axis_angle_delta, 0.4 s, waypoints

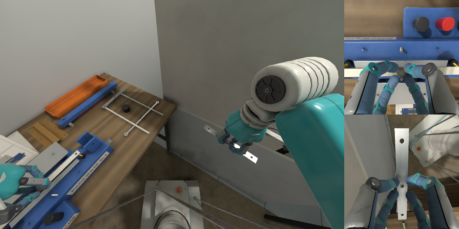R 281 -174 126, 0 -1 -100, -8 100 -1, 20, tips 0 -14 122, 19 0 123, 0 19 123, -16 0 123. L 162 357 94, -1 2 -100, -97 -24 0, 16, tips 0 14 123, 16 0 122, 0 -15 122, -15 0 123. Base. Head 0 55. Camera 147 0 454, 57 0 -82, 0 -100 0

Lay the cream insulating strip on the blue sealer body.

right position: 0.0 0.0 0.0; gripper: 0.5; thumb: 0.0 0.8 -0.4; index: -1.3 0.0 -0.6; middle: 0.0 -1.3 -0.6; ring: 1.3 0.0 -0.6
left position: 0.1 0.1 -0.2; rotation: -0.82 0.57 0.00 3.3; gripper: 0.1; thumb: 0.0 -0.6 -0.3; index: -0.8 0.0 -0.4; middle: 0.0 0.8 -0.4; ring: 1.0 0.0 -0.5
base: 0.0 0.0 0.0
